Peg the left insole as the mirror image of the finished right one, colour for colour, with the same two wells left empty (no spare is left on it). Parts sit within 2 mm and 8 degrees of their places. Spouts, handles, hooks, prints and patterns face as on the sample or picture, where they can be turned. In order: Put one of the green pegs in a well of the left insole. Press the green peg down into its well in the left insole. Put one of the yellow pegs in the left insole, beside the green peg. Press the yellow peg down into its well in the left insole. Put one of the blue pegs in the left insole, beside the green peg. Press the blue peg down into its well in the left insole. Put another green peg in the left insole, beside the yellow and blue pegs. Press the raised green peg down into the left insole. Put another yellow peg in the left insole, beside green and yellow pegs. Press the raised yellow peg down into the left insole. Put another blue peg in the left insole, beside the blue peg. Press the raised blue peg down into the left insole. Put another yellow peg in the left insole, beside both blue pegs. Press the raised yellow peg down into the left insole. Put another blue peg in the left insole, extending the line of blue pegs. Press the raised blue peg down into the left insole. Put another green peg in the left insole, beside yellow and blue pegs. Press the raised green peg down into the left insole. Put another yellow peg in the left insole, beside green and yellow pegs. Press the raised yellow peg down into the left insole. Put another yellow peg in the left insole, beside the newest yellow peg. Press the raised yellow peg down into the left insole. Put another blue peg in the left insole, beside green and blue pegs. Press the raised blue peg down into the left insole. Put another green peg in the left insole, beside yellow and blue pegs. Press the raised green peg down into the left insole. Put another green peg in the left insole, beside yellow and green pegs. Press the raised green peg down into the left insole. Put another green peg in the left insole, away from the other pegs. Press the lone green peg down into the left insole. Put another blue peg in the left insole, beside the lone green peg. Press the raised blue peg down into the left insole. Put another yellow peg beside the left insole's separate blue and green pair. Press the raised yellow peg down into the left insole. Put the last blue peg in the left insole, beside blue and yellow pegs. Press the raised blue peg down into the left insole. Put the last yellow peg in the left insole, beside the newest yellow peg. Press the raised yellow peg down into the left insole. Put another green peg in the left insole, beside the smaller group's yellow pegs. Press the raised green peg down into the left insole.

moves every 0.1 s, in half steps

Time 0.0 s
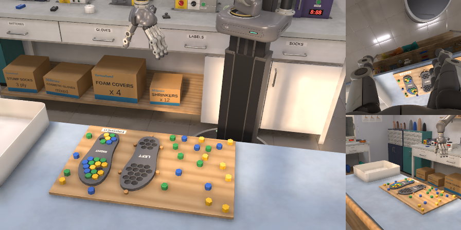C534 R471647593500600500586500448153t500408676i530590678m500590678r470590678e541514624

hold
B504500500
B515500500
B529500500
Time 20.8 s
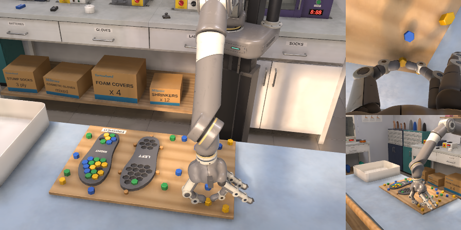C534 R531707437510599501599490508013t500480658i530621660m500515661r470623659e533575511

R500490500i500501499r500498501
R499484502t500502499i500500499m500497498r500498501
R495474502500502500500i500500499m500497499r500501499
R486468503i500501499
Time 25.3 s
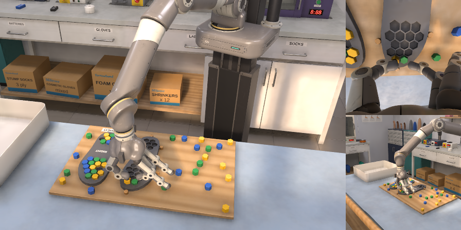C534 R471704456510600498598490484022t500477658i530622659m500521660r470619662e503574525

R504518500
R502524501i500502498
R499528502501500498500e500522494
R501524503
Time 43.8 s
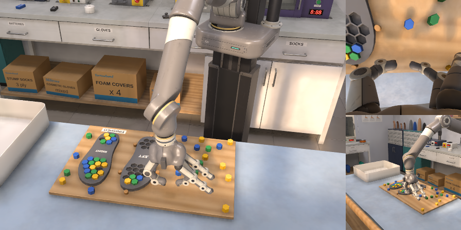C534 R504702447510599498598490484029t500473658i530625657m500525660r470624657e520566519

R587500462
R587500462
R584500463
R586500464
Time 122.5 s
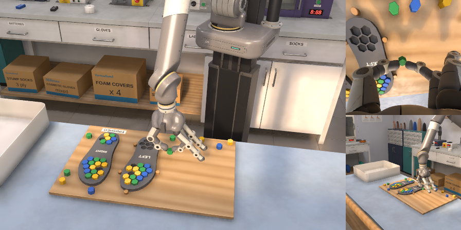C534 R499700487507600498596492475013t500479658i530615665m500515661r470617663e515545533

R406500465499494504500e468534494
R408500466499494504500e473536492
R413500465501492503500r500501499
R429500472501492503500
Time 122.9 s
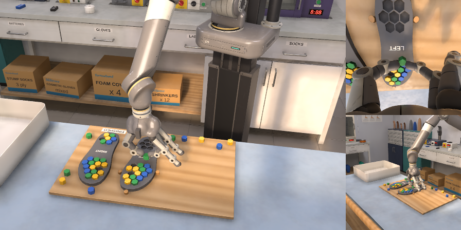C534 R478700480506600499598494480013t500479658i530615665m500515660r470616664e507554532

R449502481499494504500
R468504488i500504496r500499500
R481504493499498502500
R489506496
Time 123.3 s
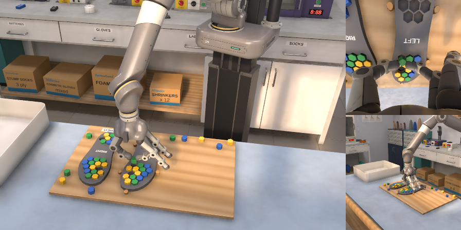C534 R470701477505600499598495483013t500479658i530614666m500515660r470616664e504558532

R496508499
hold
hold
R500500500
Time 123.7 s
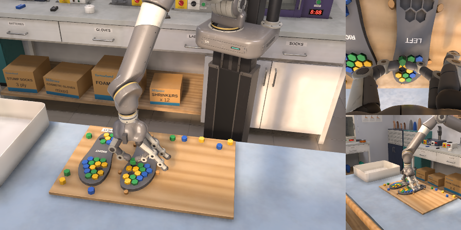C534 R469702477504600499599495483013t500479658i530614666m500515660r470615664e504559532

hold
hold
R501500496501498498500
R504502495501498496500
R503508497
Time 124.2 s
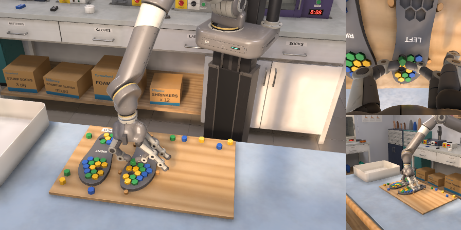C534 R470702476506600500599494484013t500479658i530614666m500515660r470615664e503560531

R502512501
R500510500
R498508499
R500508500
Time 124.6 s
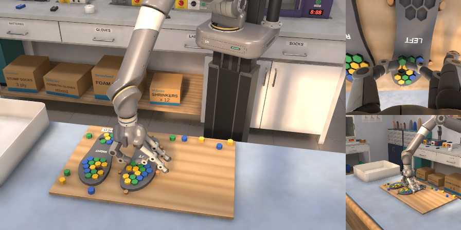C534 R470704476506600500599494484013t500479658i530614666m500515660r470615664e503562531

R500510500
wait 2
Ri500505496m500498499
R502502501t500501500i500502499m500499500
R502500501t500499500i500501500m500501500
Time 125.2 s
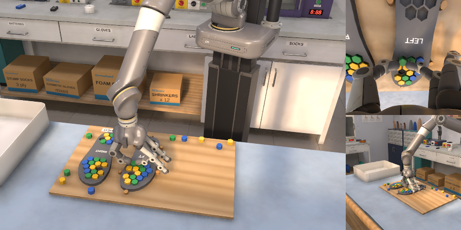C534 R470705476506600500599494484013t500479658i530614666m500515660r470615664e503562531

R500496500t500497500m500502500
R503490499t500496500m500504500
R504484500499500497500t500497500i500502498m500505500r500503498
R515488499498500495500t500499500i500507494r500506496
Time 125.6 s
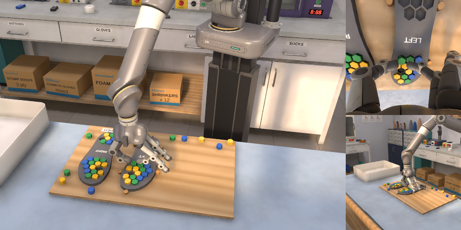C534 R470703476507600499599493484019t500476658i530613666m500518660r470616664e503561531

R522496499i500509492m500503500r500507495
R522504499500500496500t500501500i500510492r500505496
R518506498i500509492r500503497
R506514500i500509492
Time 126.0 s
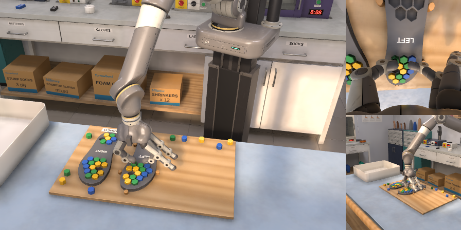C534 R475703475510600498598490484022t500476658i530620661m500521660r470623659e503560532

R502520501i500505496
R499526502i500505496r500501499
R499528502i500503497
R499524502i500501499
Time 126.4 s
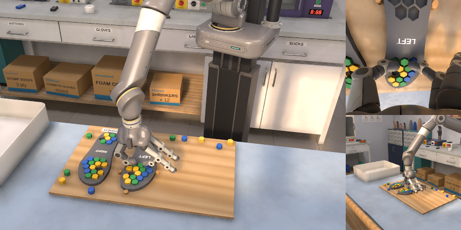C534 R474706476509600498598491484018t500480654i530624658m500521660r470624657e502562531

Rt500496505i500501499
R504518501501500496500t500495506
Rt500494507
hold
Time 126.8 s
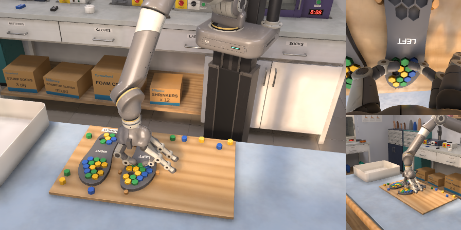C534 R474706475509600498598491484018t500480654i530623659m500521660r470624657e502563531

R504516501t500489508m500503501
R504502501t500487508m500504501
R500486504501502498500t500486508m500503500
R484480515501514498500t500487507
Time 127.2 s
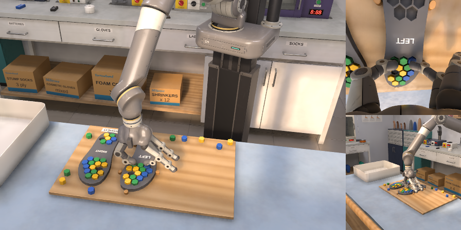C534 R475705476509600498598491483028t500473660i530623659m500524661r470624657e503561532

R464478529499528497500t500491503
R442486547499534497500t500502498
R428496561500536500500t500506496e472490530
R421500564500536500500t500507496e470496529
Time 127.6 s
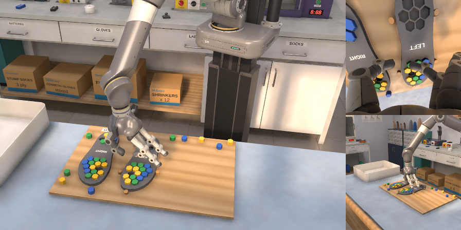C534 R463702485509599496591490460033t500469661i530623659m500524660r470624657e498558537

R421500563500534500500
R423500565500534500500
R423500565500534500500
R421500564500534500500
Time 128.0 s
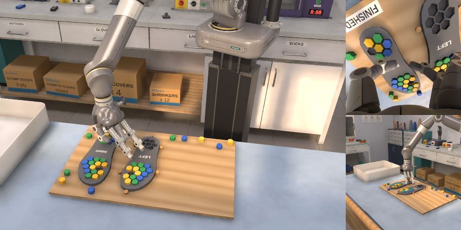C534 R446702500508599493577490437029t500473658i530623659m500524660r470624657e490558545

R421500564500534500500
R423500565500534500500
R426500562500534500500
R441506551500536500500e482516515
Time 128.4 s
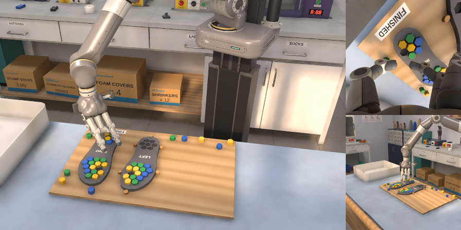C534 R428702514507599491558489419029t500473658i530623659m500524660r470624657e483561553

R458510533499534502500e490514505
R475512521501524503500
R484510513502514501500
R493504506500506500500
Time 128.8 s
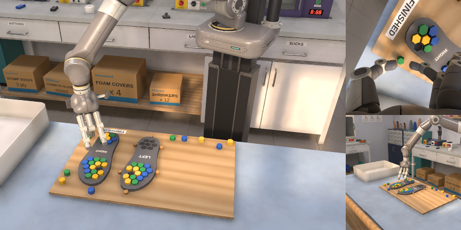C534 R422704520505599491541490409029t500473658i530623659m500524660r470624657e481564554

hold
hold
hold
R497510501t500502499m500496500
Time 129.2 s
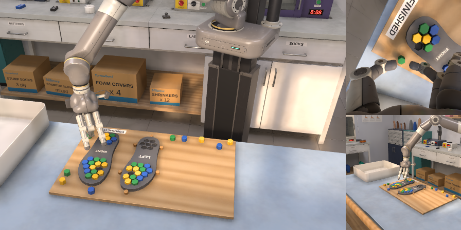C534 R421704520504599490540489409029t500473658i530623659m500524660r470624657e481564554

R496518500t500503499m500495500
R496518500t500503500m500495500
R498512499t500504500m500495500
R500506500t500504500m500495500
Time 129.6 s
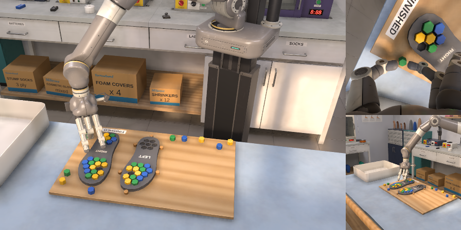C534 R421707520505599490540489409021t500476658i530623659m500519660r470624657e480567554

Rt500504500m500495500
Rt500504500m500495500
Rt500504500m500495500
R500498500t500500499m500499500
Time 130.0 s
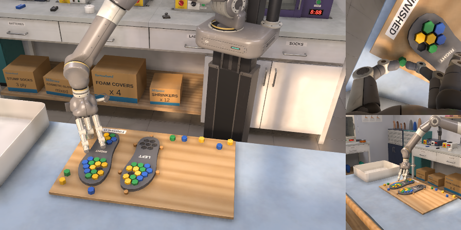C534 R421708520504599490540489409013t500479659i530623659m500515661r470624657e480567554

R502496501t500500499i500500499m500498498r500497502
R502490501i500499501r500495504
R501482498t500502499i500498501m500497498r500495504
R505474498500496500500m500497499
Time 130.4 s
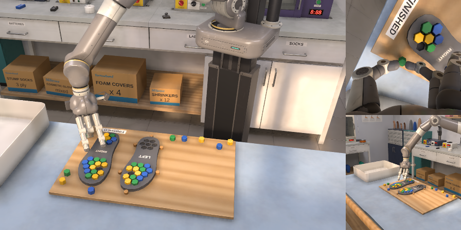C534 R421705520504599490540489409013t500478658i530620661m500514660r470620660e480565554

R514470497502488501500i500499500r500497503
R534474489502480501500i500496503r500497503
R556484482502472501500
R572492478502468501500
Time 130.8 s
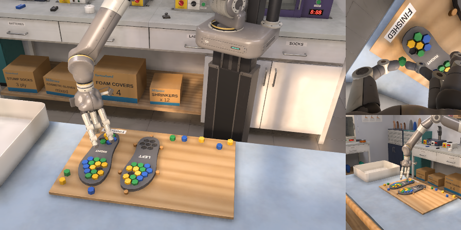C534 R428700518505600492553491416013t500479658i530617663m500514660r470617663e484558554

R580498474501468503500
R582500475501468503500
R584500476502466501500
R584500476503468499500e534478478
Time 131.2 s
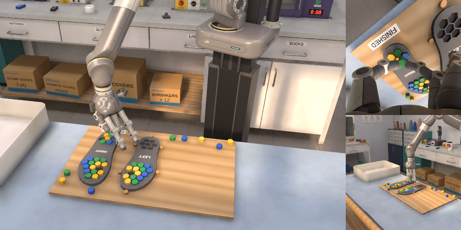C534 R446700512505600494573492432013t500479658i530616664m500514660r470616664e490551550

R583500473502468501500e534480476
R582500475502468501500e534480478
R582500475500468500500e534482478
R582500475500468500500e536484479
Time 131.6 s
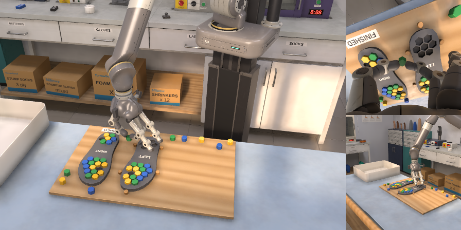C534 R465700506505600496588494452013t500479658i530616664m500514660r470616664e498547545

R579500476502468501500
R567500480502468501500
R549502484502470501500
R531502490502476501500
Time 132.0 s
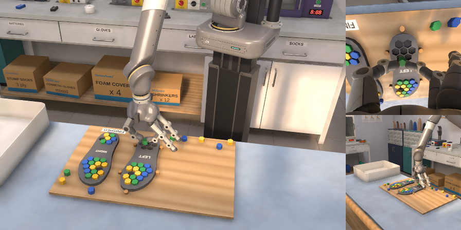C534 R479700502505600499597495475013t500479658i530616664m500514660r470616664e505545541

R522504493500482500500
R512506496500490500500
R504510500
hold
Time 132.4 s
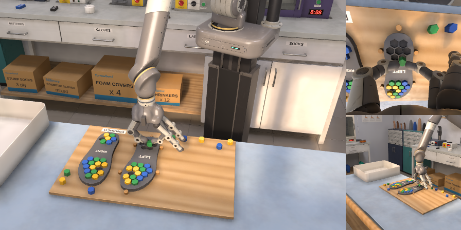C534 R482702501505600499599495484013t500479658i530616664m500514660r470616664e506545540

hold
hold
R501504498
R503508497500498500500
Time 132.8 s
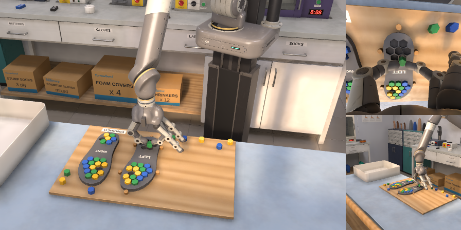C534 R483702500505600499599495484013t500479658i530616664m500514660r470616664e506546539

R503512499
R502512501
R499512502
R500510500
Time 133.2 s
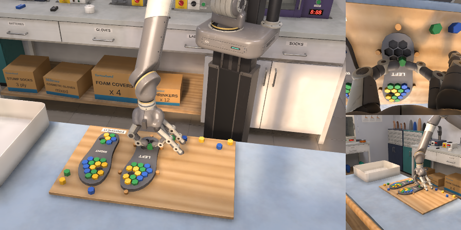C534 R483705500505600499599495484013t500479658i530616664m500515660r470616664e505548538

R500506500
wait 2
Rt500501500m500498500
R500502500t500500501m500499500
R500500500t500498500m500501500
R500496500t500497500m500503500
R502490501t500496500m500504500
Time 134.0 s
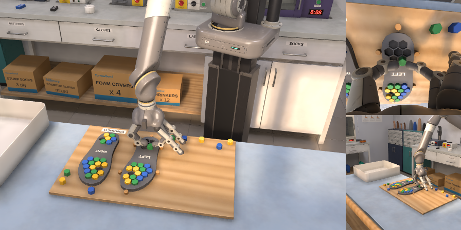C534 R483704500505600499599495484016t500477658i530616664m500516660r470616664e505548538

R504484500499500497500t500498500i500503498m500506500r500503498
R513488499498500495500t500500499i500506495m500504500r500505496
R522496498498502493500t500501500i500507495r500506495
R522502498500502494500i500506495r500504496
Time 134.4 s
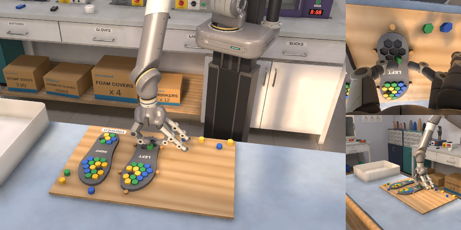C534 R486702500508600498598491484021t500476658i530622659m500521660r470620661e504546540

R516506497500500496500r500505496
R507516498
R502522501501500498500i500501499
R499526502
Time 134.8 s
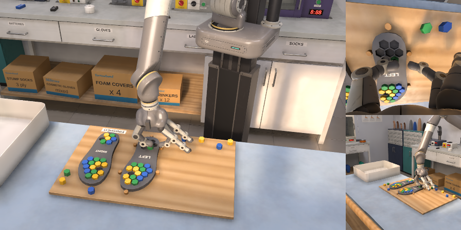C534 R488705500510600498598490484020t500478656i530624657m500521660r470624657e503548540

R499528502
R501522503
R504518501t500496505
Rt500495506
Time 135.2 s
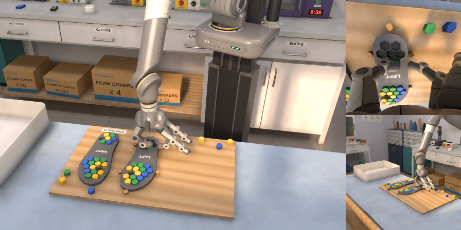C534 R487707500509600498598491484017t500481653i530624657m500521660r470625657e503549539

Rt500493507
R506514502t500489508m500504500
R504498501t500487509
R506482500t500486509
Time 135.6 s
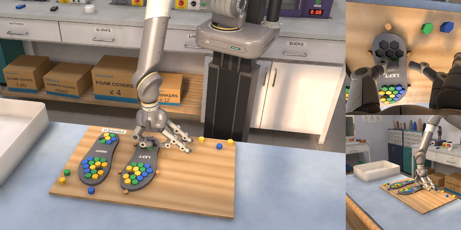C534 R488705500509600498598491484026t500475658i530624657m500524660r470625657e503548539

R520478503499506497500t500487507
R543480505499514497500t500494503
R574486508501516498500t500503498
R595494508500514500500t500506496
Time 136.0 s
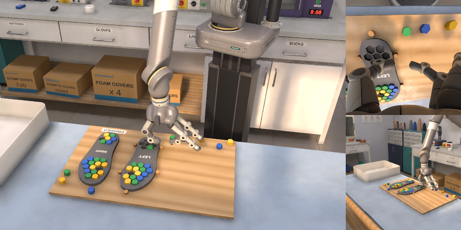C534 R500702501510599497596489474033t500468661i530624657m500525660r470625657e508543540

R605500509500516500500t500506496
R607500510500516500500
R605500509500516500500
R605500509500516500500
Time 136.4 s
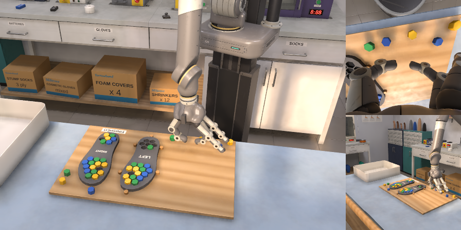C534 R523702503509600496592490462029t500473658i530624657m500525660r470625657e521539535

R607500510501516498500
R601500510501514498500
R578506508500514500500
R555512506500514500500
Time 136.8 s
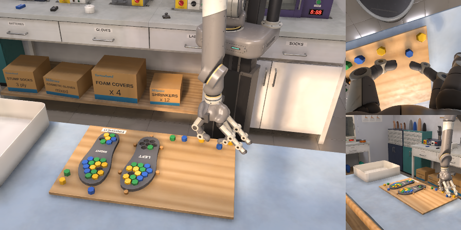C534 R543703505508600495587490452029t500473658i530624657m500525660r470625657e535537531

R535512504501510498500
R519508501501506498500
R508504501
hold
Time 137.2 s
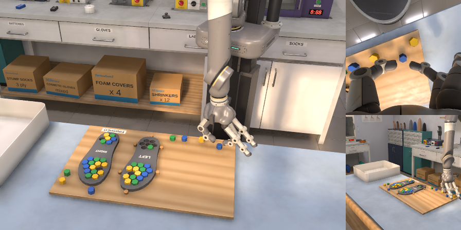C534 R547704505509599495585490448029t500473658i530624657m500525660r470625657e538538528

R500500500
hold
R500502500t500503500m500496500
R502510501m500495500
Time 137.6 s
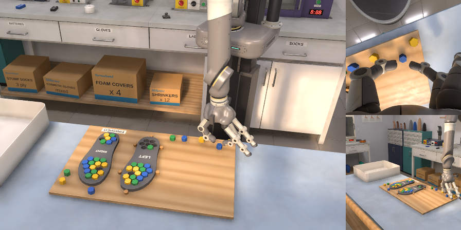C534 R547704505509599495585490448027t500474658i530624657m500523660r470625657e537539528

R504516501500498500500t500504500m500495500
R504516501t500504500m500495500
R502512501t500504500m500495500
R499506502m500495500
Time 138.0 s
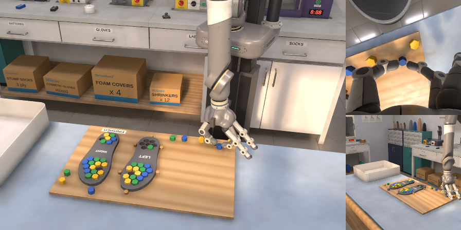C534 R548708505509599495585490449017t500478659i530624657m500517660r470625657e537542526

R499502502t500504499m500495500
Rt500504499m500495500
Rt500500499m500499499
R500498500t500500499i500497502m500498498r500497502
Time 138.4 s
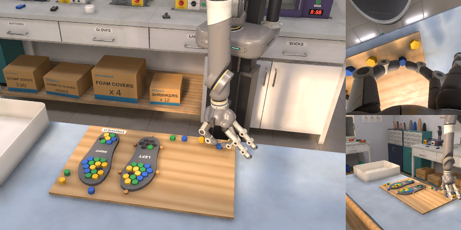C534 R548708505509599495585490449013t500479658i530624657m500515661r470625657e537542526

R498496499i500495504r500496504
R500490500t500502499i500494505m500497499r500494505
R500482500r500494505
R494474500500498500500i500496503r500496503
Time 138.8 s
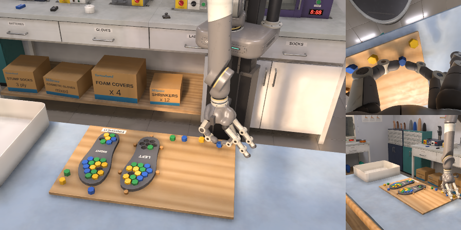C534 R548705505509599495585490449013t500479658i530618662m500515660r470618662e537540528

R484470498500496500500i500497502r500497502
R462476499499492502500
R441484497499490502500e479488516
R420492496502488501500e463498514
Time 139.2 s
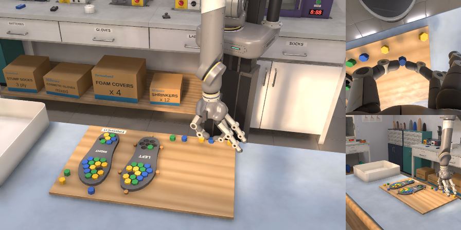C534 R538700505508600495589490455013t500479658i530616664m500515660r470616664e535535532

R407498493502488501500
R402500494501488503500
R402500494501488503500
R401500495501488503500
